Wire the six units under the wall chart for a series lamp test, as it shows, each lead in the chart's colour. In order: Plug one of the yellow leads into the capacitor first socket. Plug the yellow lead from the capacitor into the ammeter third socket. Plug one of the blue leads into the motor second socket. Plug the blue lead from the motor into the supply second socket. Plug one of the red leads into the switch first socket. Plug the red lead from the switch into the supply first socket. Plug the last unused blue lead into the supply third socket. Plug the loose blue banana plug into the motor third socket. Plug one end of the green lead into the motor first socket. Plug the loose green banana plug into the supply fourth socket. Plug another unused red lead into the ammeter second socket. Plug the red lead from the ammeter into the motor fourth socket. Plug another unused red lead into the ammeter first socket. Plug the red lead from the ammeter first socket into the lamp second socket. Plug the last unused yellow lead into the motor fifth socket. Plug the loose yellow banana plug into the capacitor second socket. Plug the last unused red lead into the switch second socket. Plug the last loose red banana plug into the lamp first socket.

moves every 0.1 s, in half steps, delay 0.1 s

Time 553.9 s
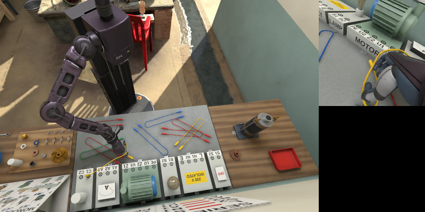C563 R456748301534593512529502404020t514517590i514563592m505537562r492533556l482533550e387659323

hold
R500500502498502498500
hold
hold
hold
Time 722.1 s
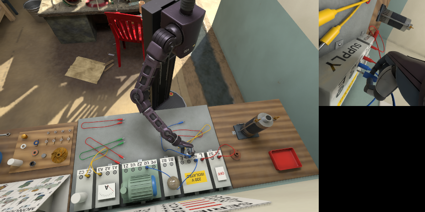C563 R551733284529535411595496530002t515527591i516545592m506537553r491536547l482535543e479690362

R505500478
R505500476
R505498474
R505498474t502522485
R505498478
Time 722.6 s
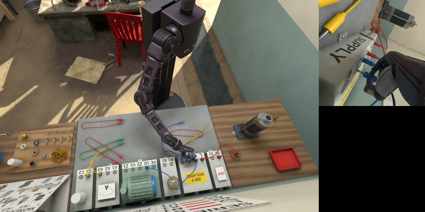C563 R552734277529535411595496530002t515527591i516545592m506537553r491536547l482535543e485690358

hold
R500498502
R497498514
R497496520
R499496520
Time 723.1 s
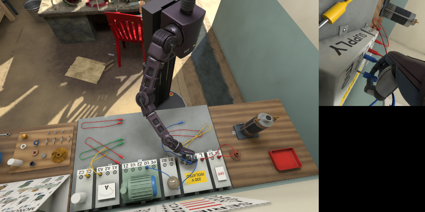C563 R552734276529536411595496530002t514527591i516545592m506537553r491536547l482535543e484690359

R499498518
R500502510
R500506504
R502506502
R502506502
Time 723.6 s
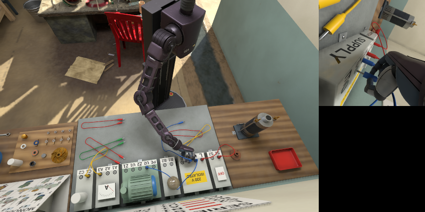C563 R552734279529535411595496530002t514527591i516545592m506537553r491536547l482535543e483690360

hold
hold
hold
R500500502
hold
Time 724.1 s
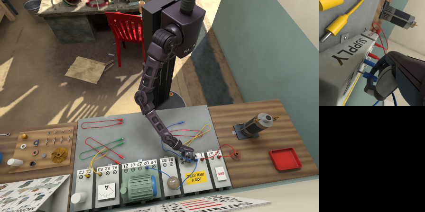C563 R552735279529535411595496530002t514527591i516545592m506537553r491536547l482535543e484691360

R500502502
R502502500
hold
R500502502
R500502502
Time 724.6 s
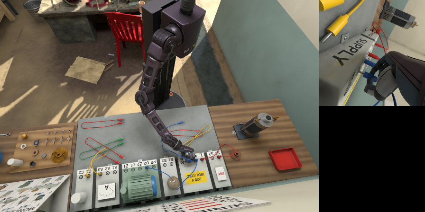C563 R552735279529535411595496530002t514527591i516545592m506537553r491536547l482535543e484691360

hold
hold
R498508502
R496514504502500500500
R496522502504500502500
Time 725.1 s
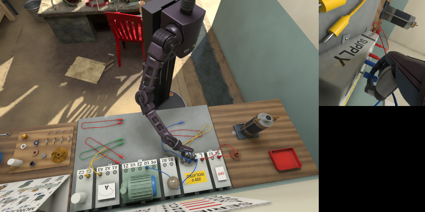C563 R552736279529536411595496530001t513527590i516545592m506537553r491536547l482535543e485691361

R494528500
R492528498504500502500
R490530500
R492526500t505520487i507473473
R494522498502502504500t507521485i507474476
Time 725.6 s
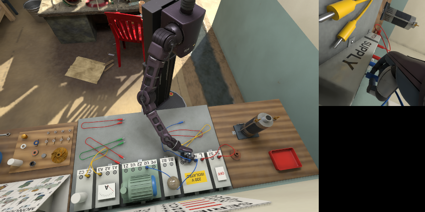C563 R551740279530538412595495530000t510529589i515547592m506537553r491536547l482535543e487692360

R494516500
hold
hold
R498506502500500500500t504512494i504484490
R500500504t500499500i500499500
R500498504t500498500i500502500
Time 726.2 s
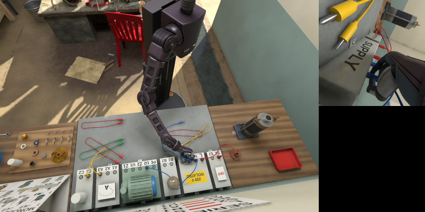C563 R551739279529538412595495530001t510529589i515547593m506537553r491536547l482535543e486692361

Rt500496499i500504499
R500498506t500490500i499511499m500500502r500500501l500500501
R499496512t501487501i498516498m500500505r500499504l501498502
R497494520500500498500t502491501i498513499m500499506r500499503l500499504
R495490530502504496500t503496501i499505500m500499506r500499505l500499503
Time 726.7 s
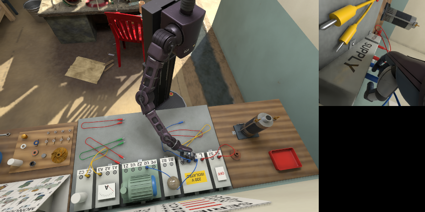C563 R550739281529538412595495529021t511516590i514563591m506537557r492535550l482533545e484692362

R498482542507514488500m500500505r500499504
R502474554515524477500r500499504l500500501
R515464569527534469500t501501500i500499500l500500501
R526458581534542462500l500500501
R540456590540546460500r500500501l500500501
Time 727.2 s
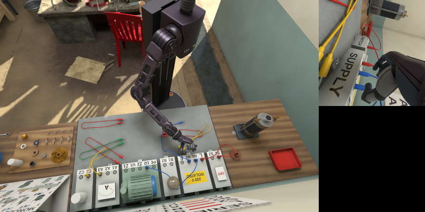C563 R552732296517549415596471503021t513516590i513563592m506537562r492534555l482533547e476696375

R550458598544544460500l500500501e519536575
R561462603546542462500l500500501e539540572
R565466605549542466500l501499502e561542577
R569470603553538468500
R570472599557536467500l501500501e583530560
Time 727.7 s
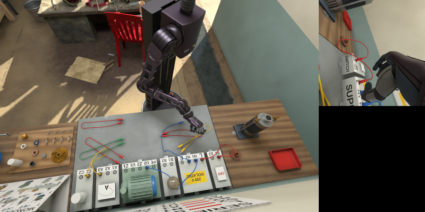C563 R567724324510578438574453452021t514517590i514563592m506537562r492534556l482533550e488706396

R570478593559532469500e573518529
R564482585561530469500e562512505
R557488574563528471500e556506494
R549494564563526471500e558506503
R538498548561522475500e555504514
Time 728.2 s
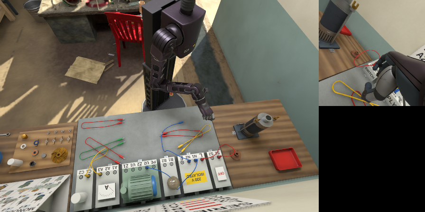C563 R582720346523596483545474414021t514517590i514563592m506537562r492534556l482533550e504709400

R528502535557518477500e545502514
R517502519541512482500e522498497
R508504508528506489500e499498482
R502502502514502495500e495500480
hold
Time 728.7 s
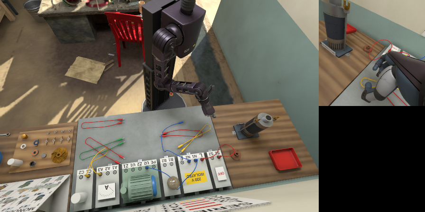C563 R587721352536593512534500406021t514517590i514563592m506537562r492534556l482533550e510709399

hold
hold
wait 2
R500502500
hold
R502502502
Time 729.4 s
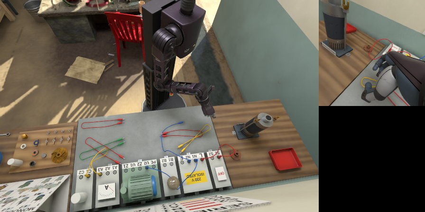C563 R587721352535593512534500406021t514517590i514563592m506537562r492534556l482533550e509709399

hold
hold
hold
B498497500
B493488500
B485476499
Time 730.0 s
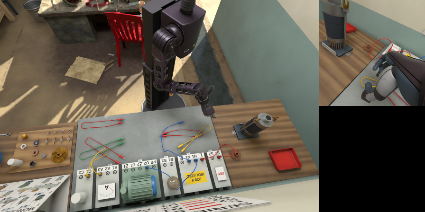C563 R586721351535593512534500406021t514517590i514563592m506537562r492534556l482533550e507709398

R492498498 B477465499
B471457499
B468452499
B468451499
B471454499
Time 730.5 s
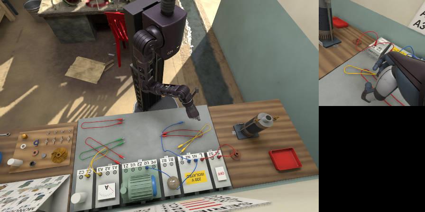C563 R557721346535593512534499406021t514517590i514563592m506537562r492534556l482533550e480709393

B475461499
B481470499
B488482500
hold
hold
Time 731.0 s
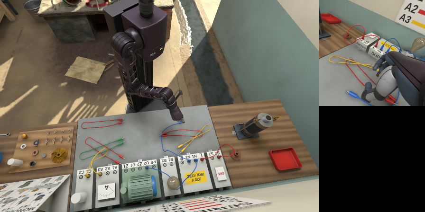C563 R540721343536593512534499406021t514517590i514563592m506537562r492534556l482533550e464709391

hold
hold
hold
hold
hold
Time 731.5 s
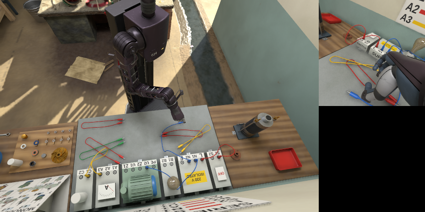C563 R541721343536593512534500406021t514517590i514563592m506537562r492534556l482533550e464709391

hold
R502514504e486500493
R502532504500502498500e471498485
R504560506e457496476
R504582508500504498500e455494472
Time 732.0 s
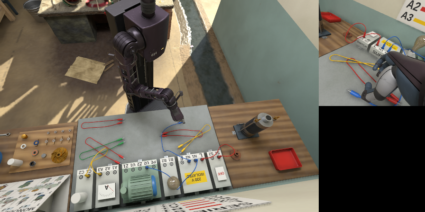C563 R541727344536592512533499406021t514517590i514563592m506537562r492534556l482533550e459709388

R504594508500506500500e465494476
R504592508500506502500e481496487
R504572506500504502500e496500498
R502548504500504502500e504502506
R502522504
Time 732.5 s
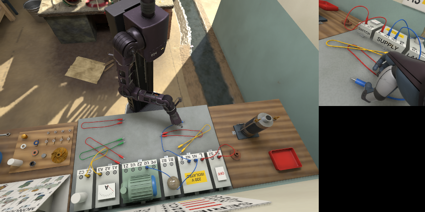C563 R542747345536593511529500404021t514517590i514563592m506537562r492534556l482533550e455708385

hold
hold
hold
R506508502500498500500t501505500i501495500
R510518504500496500500
R512526505500494502500i501495500
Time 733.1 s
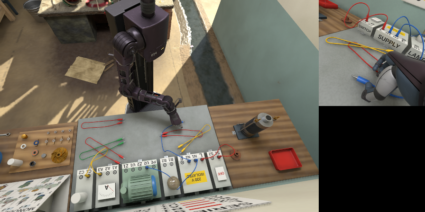C563 R543750346536593511530500404016t514520590i514559592m506537562r492534556l482533550e456709385

R512530505500494502500t500502500i500495500
R508526506500496500500t500501500i501495500e504498492
R506520504t499497500i500495500e499498486
R502514502t499496500i500495500e497498484
Ri500495500e497498486
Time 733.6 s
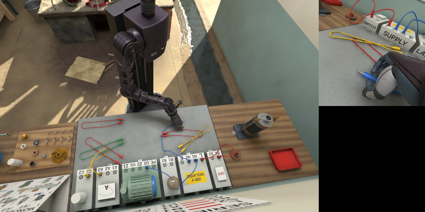C563 R545756346535593512532500405012t514520590i515552592m506537562r492534556l482533550e457708383

R502502500i501495500
Ri501495500
Ri501495500
R500500502i500495499
Rt500503499i500497498
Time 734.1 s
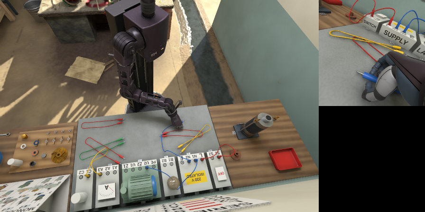C563 R545757346535593512532500405011t514518590i516545592m506537562r492534556l482533550e457708382

Rt501513496i502490493m500500498r500500498l500500499
Rt503523491i504483486m500500497l500500498
Rt504527486i506480481r500500497
Rt503524487i505479481m500500497l500500498
Rt503525485i506477478r500500498l501500498
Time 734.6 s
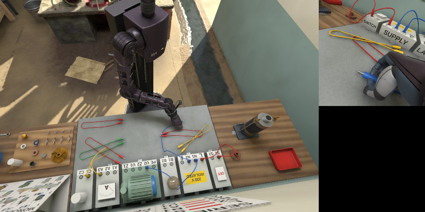C563 R544757346535593512532500405002t514526590i516544591m506537559r492534553l482533548e456708382

Rm500500497r500500498
Rr500500498l501501498
hold
Rm500500498r500500498l500500498
hold
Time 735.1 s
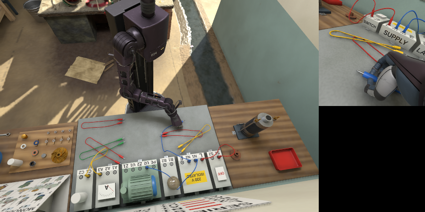C563 R544756346535593512532500405001t514527590i516544592m506537556r492533551l483534545e456708382

Ri507476476m500500498r500500498l500500498
R502500500
R502494500m500501498r500501498l500501499
R502482500498498500500
R500468500496496502500
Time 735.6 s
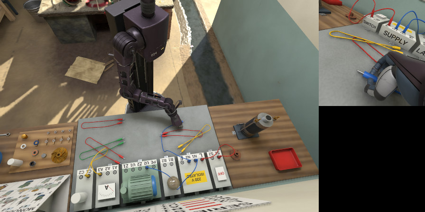C563 R545755346535593512533500405002t514527590i516545592m506538553r492534548l482534543e456708382

R496454496490488504500
R490446490480480509500
R477442475471470513500r499501500l500501500
R466442461465462516500
R454446448461460516500
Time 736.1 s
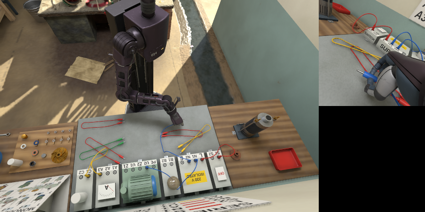C563 R540741341525597499552486416002t514527590i516545592m506538553r491535548l482535543e449705372

R443452438461460516500
R437460433463464516500i507475475r500501499e427438423
R435464431465468516500e429430429
R433468425465470516500
R433474425467472515500
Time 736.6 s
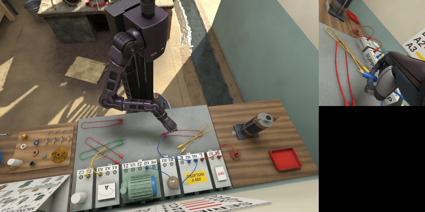C563 R523731322516595473578471444002t514527590i516545592m506538553r491536547l482535543e431689354

R431478423467474515500
R431480425467474513500
R431482425467474513500
R431486423467474513500
R430490421465476516500
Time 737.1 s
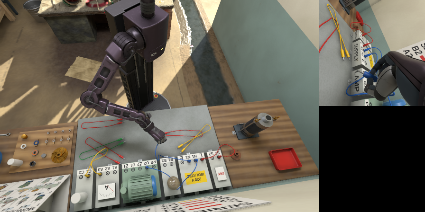C563 R505726301514585449592469474002t514527590i516545592m506538553r491536547l482535543e417671347

R432492421463476516500
R434494421459474516500
R435500423455472518500
R439508427451470520500
R445512432449470520500
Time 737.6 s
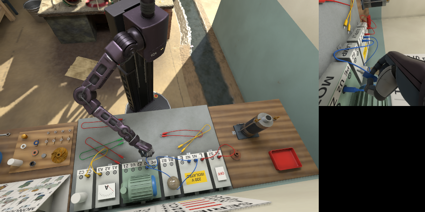C563 R487724279519562424598480508002t514527590i516545592m506538553r491536547l482535543e414671351

R457518444451472518500
R470520459457476516500
R485518475466484511500
R493512486478490507500
R500504496490494504500t503522485i507475474
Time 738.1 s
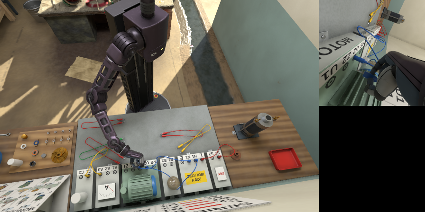C563 R480728269528537412595499530002t514527590i516545592m506538553r491536547l482535543e422684356

R502500500496498502500
R502498502
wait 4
R502498502
hold
R502498502
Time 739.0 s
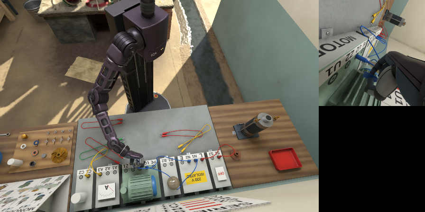C563 R480728269529536411595500531002t514527590i516545592m506538553r491536547l482535543e423685356

hold
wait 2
R502508500500502496500
R502518502502502492500
R502524502502504490500
R500524502500504492500
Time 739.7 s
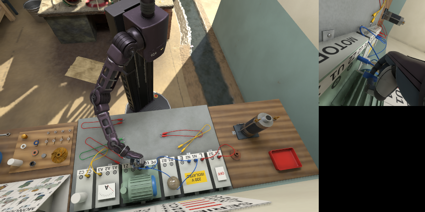C563 R480731269529535411595496530002t514527590i516545592m506538553r491536547l482535543e426688357

R502518502500502494500
R502512502
R502506500
R502506500
hold
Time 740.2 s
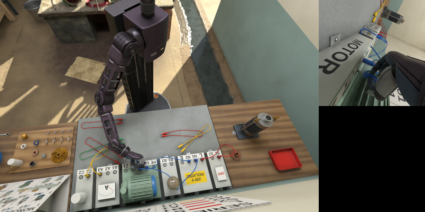C563 R480734268529534411596493529002t514527590i516545592m506538553r491536547l482535543e429690357

hold
hold
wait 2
R500502504
R498506506
R498512504502500502500t503521486i507475472
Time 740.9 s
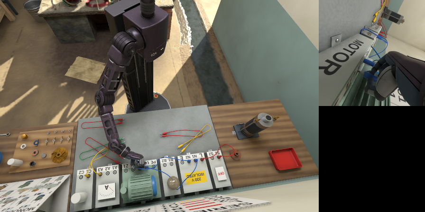C563 R480735269529534411596493529002t513527590i516545592m506538553r491536547l482535543e430690358

R498518502506500502500
R496524500508500504500
R494526500508500504500
R492528500
R492530500506502504500t506520488
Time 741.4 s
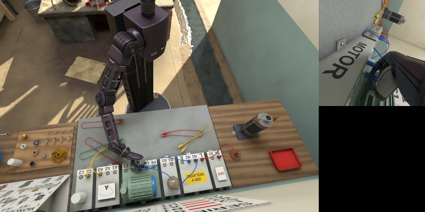C563 R480738269529538412595493529001t511528589i516546592m506538553r491536547l482535543e431690356

R494526500t507521485i507474477
hold
R494516500502500502500
hold
hold
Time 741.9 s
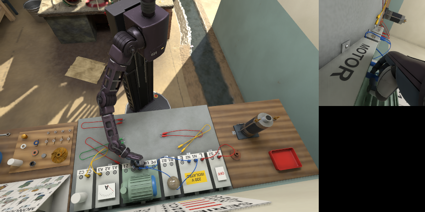C563 R479740269529540413596492528001t510529589i515547592m506538553r491536547l482535543e432690355

R498508502500500502500t504512494i503484490
R502500502500500500500t500499500i500499500
R502498502t500498500i500502500
R500500504t500496500i499504500
R500500506t501490500i499511499m500499502r500500501l500500501
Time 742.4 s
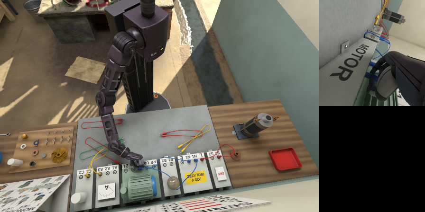C563 R479739269529540413596492528003t510528589i515549593m506538553r491536547l482535543e431690356

R498498510t502486501i498516498m500499505r500497503l500498504
R497494520500500500500t503491501i499512499r500498505l500499503
R493490528504502496500i499505500m500500505r500499503l501498505
R486484539516506489500m500500505r500500502
R476476547525512483500t501501500r500500502
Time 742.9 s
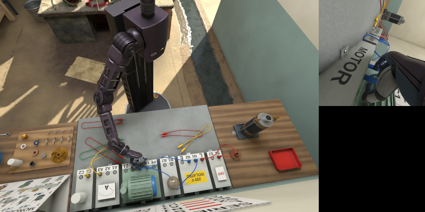C563 R478739273529541414596491528022t513516590i514564591m506537558r491534551l482534546e427690359

R467472558539518474500i500499500
R457474564551522468500r500500502l500500501
R447480566557526465500m499500501r500500502l500500501
R441490565559528467500
R437500563559530469500r500500502
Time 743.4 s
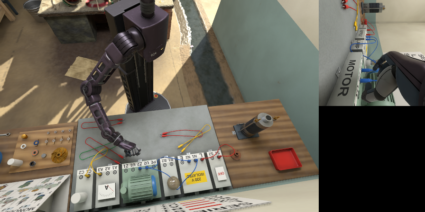C563 R467733290528567432592460498021t514517590i514562592m505537562r492533554l482533550e406679372

R435506559561530473500
R436514557561532475500
R440520553561534479500
R444526545559536481500
R450528538559538485500
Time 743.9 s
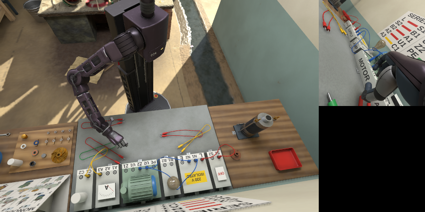C563 R450737305531589467574456449021t514517590i514562592m505537562r492533556l482533550e396666377

R457530532559540487500
R467532525560542491500
R475532517554540494500
R482530511548536496500
R490522504536528498500
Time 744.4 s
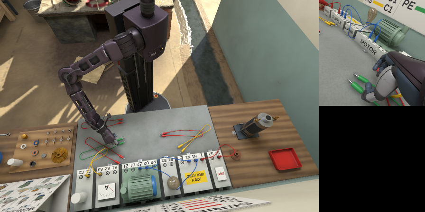C563 R440746313535594503545487411021t514517590i514562592m505537562r492533556l482533550e395657369

R496512502522518501500
R500506502510508502500
R502502502
hold
hold
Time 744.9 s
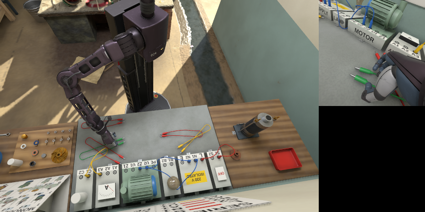C563 R439748314536593513534500406021t514517590i514562592m505537562r492533556l482533550e396655365

R508506504494500498500t501505500i501495500
R516516507486500497500
R518526509482498497500i501495500
R518530507484498497500i500495500
R514526505488498499500t500501500i500495500
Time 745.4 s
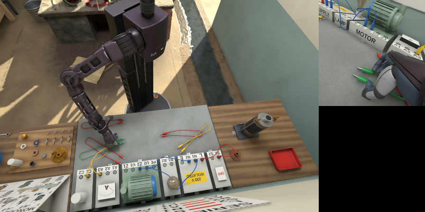C563 R441752315537593505535491407014t514521590i515557592m505537562r492533556l482533550e397665373

R510520504494500498500t500501500i500495500
R504514502t500503500i501495500
R502508500t500504500i501495500
Rt500504500i500495500
Rt500503500i500495500
